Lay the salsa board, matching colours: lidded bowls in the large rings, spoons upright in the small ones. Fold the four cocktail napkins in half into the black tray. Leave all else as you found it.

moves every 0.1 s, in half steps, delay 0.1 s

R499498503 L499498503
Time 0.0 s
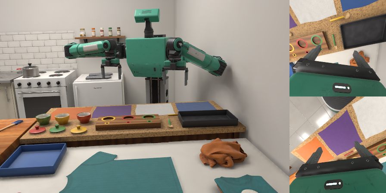C514 R446570663501600500593500464110e370526715 L542570592501600501593500464110e612551640

B502498502
B506491509
B512482518
B518473527
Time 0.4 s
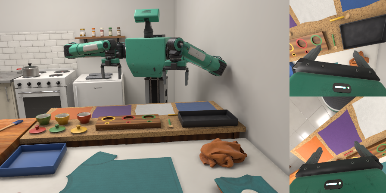C514 R446570660500600500594500466110e367526711 L543570592500600501594500466110e611551641

B524465534
B529458541
B533453547
B537449553
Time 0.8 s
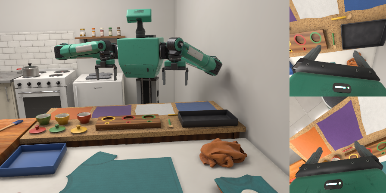C514 R438570648501600501597500477110e354526689 L542570591501600501597500477110e605551648

B540446556
B541443558
B541443557
B540444557
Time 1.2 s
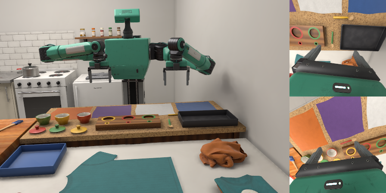C514 R431570628500600501600500493110e342526655 L543570590500600501600500493110e596552656

B538447554
B534452549
B531457544
B526463538
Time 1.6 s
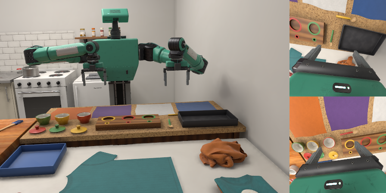C514 R427570611500600501600499508110e336526624 L544570589500600501600500508110e587551662

B520471530
B514479521
B508488512
hold
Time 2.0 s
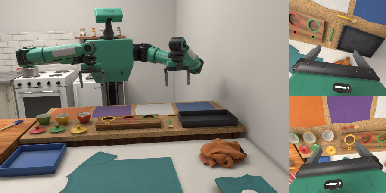C514 R427570602500600501599499515110e334526610 L545570588500600501599499515110e583551665

hold
hold
hold
hold
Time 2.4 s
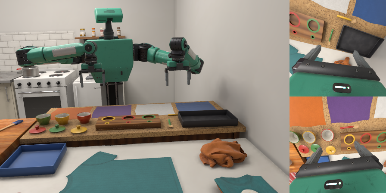C514 R427570603500600501599500515110e335526610 L546570589500600501599500515110e583551665

hold
hold
hold
R496502502500508500500 L500502509501494502500
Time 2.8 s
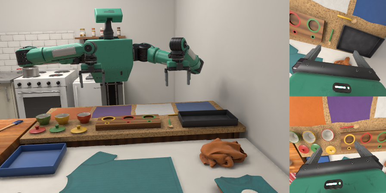C514 R427570602500600501599500515110e335526610 L545570589500600501599500515110e583551665

R492508501500518500500 L502506514504486505500e506496508
R488514503500526500500 L503512521505476507500e514486518
R487516501500532500500 L504514524506472508500e520480526
R487516501499536498500 L503516527507470510500e518484525
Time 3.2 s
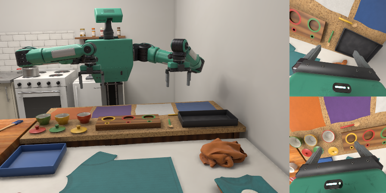C514 R425573602500600501600500498110e333527610 L546572592496600504596503529110e586549669

R487516501499536498500 L503514527509470509500e519480529
R486516502500536500500 L503516527509468509500e516486526
R486518502500536500500 L505516526507468510500e514496527
R486516502498534501500 L505516526507470512500e512504527
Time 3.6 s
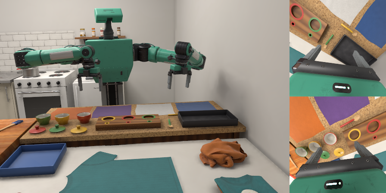C514 R423577602501600501596500471110e330529612 L547576597487599508586507551110e590547676

R486518502500534500500 L505516526507470510500
R486516502500536500500 L503516527509470509500
R486518502500536500500 L503516527509470509500
R485518500500536500500 L504516524507468510500
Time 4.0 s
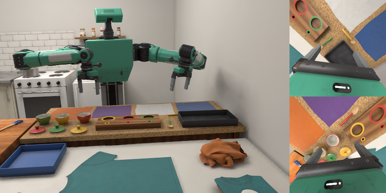C514 R420580602500600501585500448110e327531613 L549580603478597510572509569110e592548682

R485518500500536500500 L504516524507468510500
R486516502500536500500 L505516526509470509500
R488516503497534499500 L502516525509470509500
R487518501497534499500 L504516524507470510500
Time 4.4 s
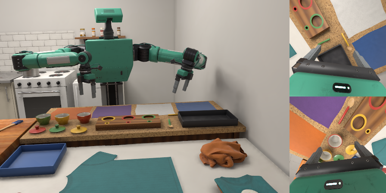C514 R418584602500600500569500428110e325533615 L550584607470595509554509584110e595548690

R485518500500536500500 L504516524507470510500
R485516500500536500500 L504516524507470510500
R486516502500536500500 L504516524509468509500
R486518502500536500500e492506506 L504514524509468509500
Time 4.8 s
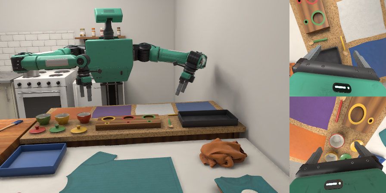C514 R415588602500600500548500412110e323535616 L551588612461592506533508594110e597548698

R486518502500536500500e492504506 L504516524507470510500
R486516502500534500500 L504516524507470510500
R486516502499534498500 L503514523507470510500
R487516501497532499500 L504514520506472508500
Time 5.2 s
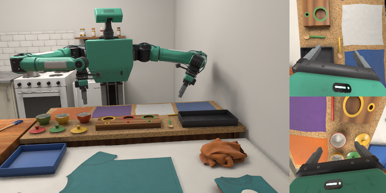C514 R413592602500600500524500403110e320536618 L552591617454589501511504599110e599546707

R487514501500530500500 L504512518506474508500
R490510502500522500500 L503510516505480507500
R492508501500516500500 L501506513504486505500
R496504502500508500500
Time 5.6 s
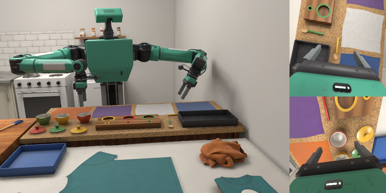C514 R411595602500600500507500400110e319538619 L553594620450587498496500600110e600544713

L499498503
R498498501 L498498501500500500500
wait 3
R497498503 L497496503
L495496504
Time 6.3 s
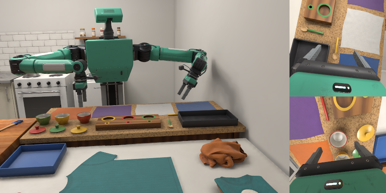C514 R411595602500600500506500400110e319538619 L553594620450586497495500600110e600544713

hold
R496498502
hold
hold
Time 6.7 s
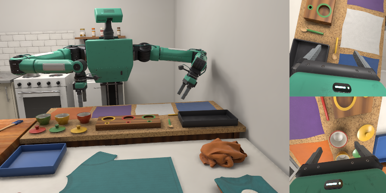C514 R411595602500600500506500400110e318538619 L553594620450586497495500600110e600543713

R500514500
R502530499
R501548497
R499558498
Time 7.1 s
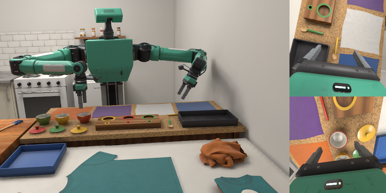C514 R411599602500600500506500400110e319541619 L553594620450586497495500600110e600543713

R497562499
R497554499498502501500e508522499
R498542501e505514498
R499530503
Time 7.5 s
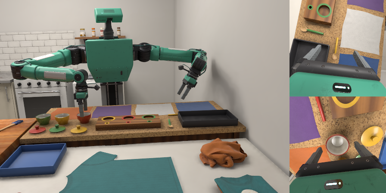C514 R411611601500600500505500400110e320545619 L553594620450586497495500600110e600543713

R499516503
hold
hold
R498498501499500498495
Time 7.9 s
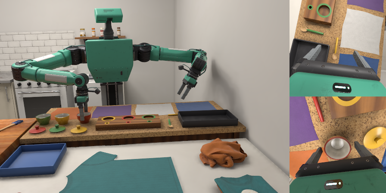C514 R411614601500600500505500400110e320546619 L553594620450586497495500600110e600544713

hold
hold
R496498502500500500495
hold
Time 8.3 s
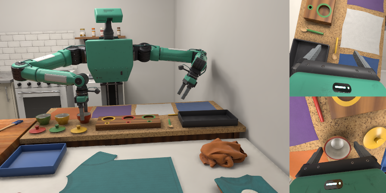C514 R411614601500600500505500400100e320546619 L553594620450586497495500600110e600544713

R499500503500500500495
R499500503
R498500501500500500495
R498498501
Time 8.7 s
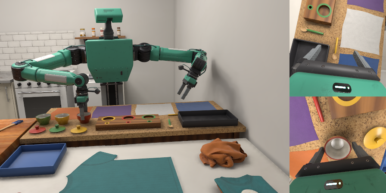C514 R411614601500600500505500400090e320547619 L553594620450586497495500600110e600544713

R498498501500500500495
hold
R498498501500500500495
hold
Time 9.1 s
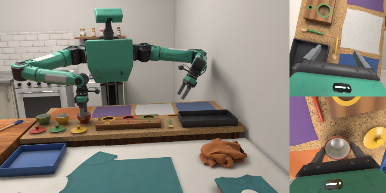C514 R411614601500600500505500400083e320546619 L553594620450586497495500600110e600544713

hold
hold
R497498503500500500495
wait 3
R498478501
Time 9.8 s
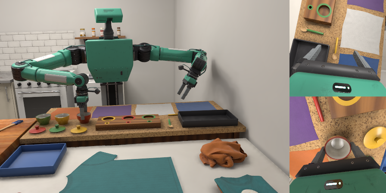C514 R411614601500600500505500400083e320546619 L553594620450586497495500600110e600544713

R500456500
R503432501
R507422501
R531428497
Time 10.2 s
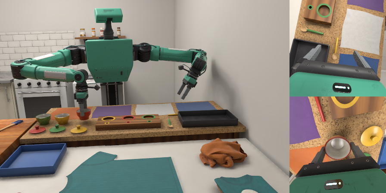C514 R412604601500600500505500400083e320541618 L553594620450586497495500600110e600544713

R558448492
R577472490e576484455
R585490489
R587498488
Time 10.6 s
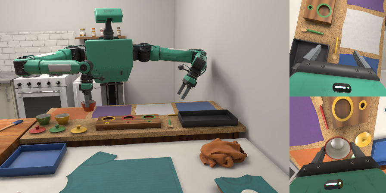C514 R424595599500600500505500400083e334538610 L553594620450586497495500600110e600544713

R584498487
R584498487
R587498488
R587498488
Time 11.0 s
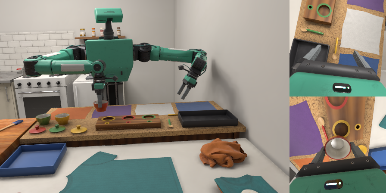C514 R443596596499600500505501400083e352539604 L553594620450586497495500600110e600544713

R587496488499498498500
R584496487
R583498490
R577504492497500499500
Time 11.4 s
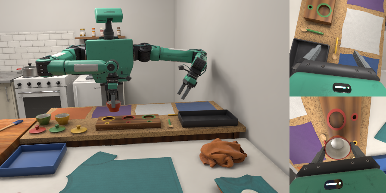C514 R461596593500600501506501400083e370539601 L553594620450586497495500600110e600543713

R568508496
R550510500
R534510503
R517506503
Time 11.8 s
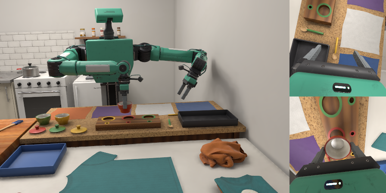C514 R475598592500600500505500400083e382540601 L553594620450586497495500600110e600543713

hold
hold
hold
hold
R499516503
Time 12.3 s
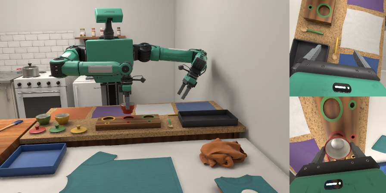C514 R476598593500600500506500400083e383541601 L553594620450586497495500600110e600543713

R500532504
R500534504
R499524503
hold
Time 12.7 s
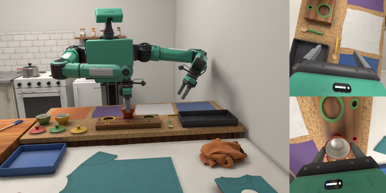C514 R477604593500600500505500400083e383544601 L553594620450586497495500600110e600544713

R497502503
R499498503
R499498503
hold
R496502502
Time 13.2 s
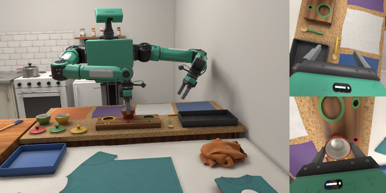C514 R477606593500600500505500400083e383545601 L553594620450586497495500600110e600543713

R496506502
R498510501
R499508503
R499508503
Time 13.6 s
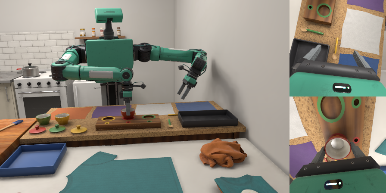C514 R477608593500600500505500400083e383546601 L553594620450586497495500600110e600543713

R496508502
R496510502
R496510502
R498498501
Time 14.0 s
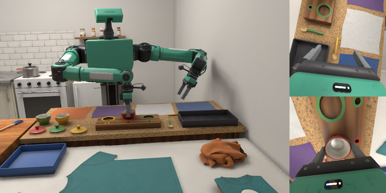C514 R477609593500600500505500400083e383547601 L553594620450586497495500600110e600543713

hold
hold
hold
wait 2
R497498503500500500527
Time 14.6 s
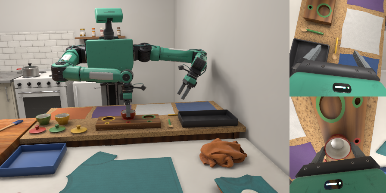C514 R477609593500600500506500400083e383547601 L553594620450586497495500600110e600544713

hold
hold
hold
hold
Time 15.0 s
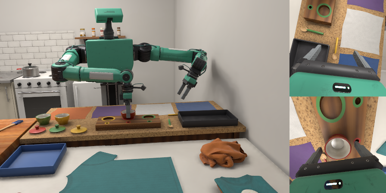C514 R477609593500600500505500400110e383547601 L553594620450586497495500600110e600544713

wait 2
R498484501
R498462501
R493438503
R485420505
R459430505
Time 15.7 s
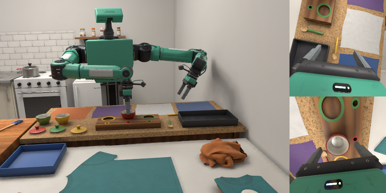C514 R476601593500600500506500400110e382541601 L553594620450586497495500600110e600543713

R428460505
R405488507
R398500508
R399502509
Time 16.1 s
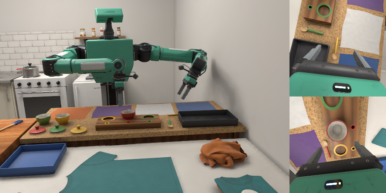C514 R461593594500600499506499400110e364538601 L553594620450586497495500600110e600544713

R402502510
R399500509
R401500509
R401502509
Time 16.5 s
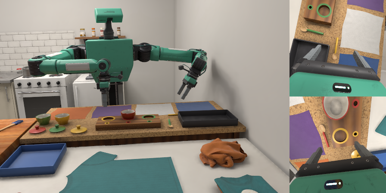C514 R440594596500600499506499400110e344539606 L553594620450586497495500600110e600543713

R399502509
R399502509
R399500509
R401500509
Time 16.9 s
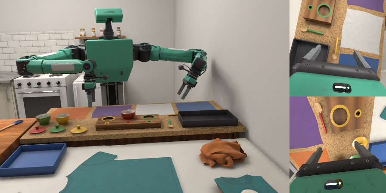C514 R420594597500600499506499400110e325539615 L553594620450586497495500600110e600544713

R401502509
R401502509
R399502509e422492567
R405504507e431490566 Le499502494
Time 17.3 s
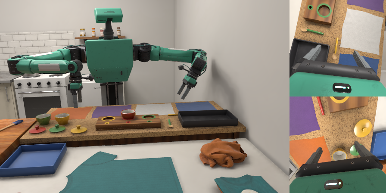C514 R399595599500600499506499400110e308538628 L553594620450586497495500600110e600543713

R415512505
R432518504
R452514499
R471512500
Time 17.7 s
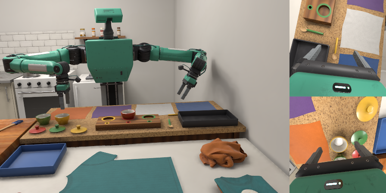C514 R383598599500600499506499400110e298538639 L553594620450586497495500600110e600543713

R487506501
R496500502502502499500
hold
R499498503500500500500
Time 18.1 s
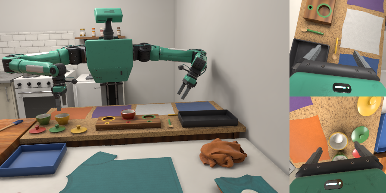C514 R381599599500600500505500400110e297538640 L553594620450586497495500600110e600543713

hold
R498514501
R497536499
R497552499
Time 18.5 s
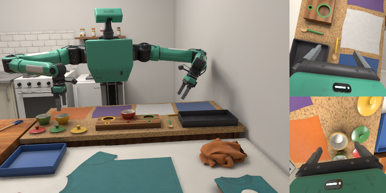C514 R381601599500600500505500400110e297539640 L553594620450586497495500600110e600543713

R497556499
R498550501499500503500
R499540503
R501526502
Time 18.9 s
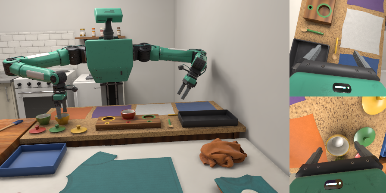C514 R381612599499600500505500400110e298543639 L553594620450586497495500600110e600543713

hold
hold
hold
R498498501499500498495
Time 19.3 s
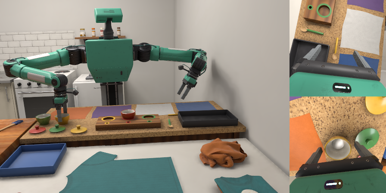C514 R381614599499600500505500400110e298544639 L553594620450586497495500600110e600543713

hold
R499498503500500500495
hold
R499500503500500500495
